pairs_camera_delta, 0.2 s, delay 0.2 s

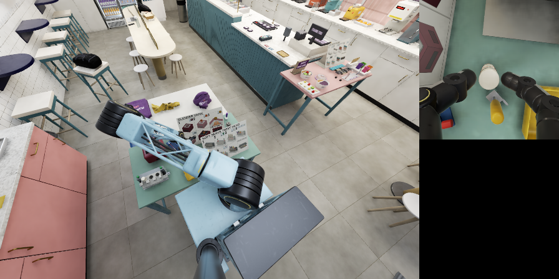R -150 87 1207, 28 38 88, 49 73 -47, 33, tips 0 -30 176, 30 122 160, 0 27 178, -30 123 158. Base. Camera 1164, 0 -54 -84

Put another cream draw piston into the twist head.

position x=-1 y=+1 z=+1 rotation rx=+0.1 ry=-0.2 rz=+0.1 grip=+2 thumb thumb_x=+0 thumb_y=+0 thumb_z=+0 index index_x=+0 index_y=+4 index_z=-4 middle middle_x=+0 middle_y=+1 middle_z=+0 ring ring_x=+0 ring_y=+1 ring_z=-1 | base forward=+0 left=+0 turn_left=+0.0
